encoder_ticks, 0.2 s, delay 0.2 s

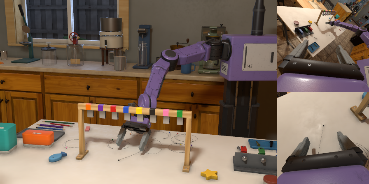R joints 75 70 73 52 -99 -18 -139, 593 -726 41, 64 -40 -66, -52 -85 0, 94. L joints 141 47 40 108 19 -42 129, 518 64 348, 17 -89 -43, -89 -33 32, 94. Torso joints 772. Camera 1865 -796 574, -97 8 -24, 8 100 1
2901,2845,2877,2641,918,1839,461,94,3652,2583,2500,3274,2260,1571,3517,94,772

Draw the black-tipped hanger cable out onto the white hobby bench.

3010,3042,2898,2937,744,1684,640,94,3652,2583,2499,3275,2260,1571,3517,94,772
